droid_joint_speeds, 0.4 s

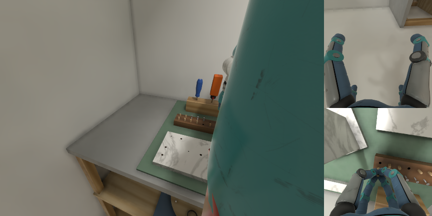R joints 38 111 -107 115 77 -28 45, 106 -596 100, -12 -6 -99, 89 -45 -8, 3, tips 0 -8 123, 8 0 123, 0 8 123, -8 0 123. L joints 36 58 -81 99 67 35 32, 462 173 182, 64 -77 -1, -53 -43 -74, 126, tips 0 86 115, 86 0 115, 0 -86 115, -86 0 115. Torso joints 620. Base. Head -59 30. Camera 122 -78 399, 45 -74 -50, -86 -51 0

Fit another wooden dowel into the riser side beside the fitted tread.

[0.03, -0.03, 0.04, 0.06, -0.08, -0.08, 0.14, 1.00, 0.000, 0.022, -0.015, -0.030, 0.000, -0.026, 0.000, -0.031, -0.026, 0.031, 0.000, -0.026, 0.00, 0.00, 0.00, 0.00, 0.00, 0.00, 0.00, 0.00, 0.000, 0.000, 0.000, 0.000, 0.000, 0.000, 0.000, 0.000, 0.000, 0.000, 0.000, 0.000, 0.000, 0.000, 0.000, 0.000, 0.00, 0.00]
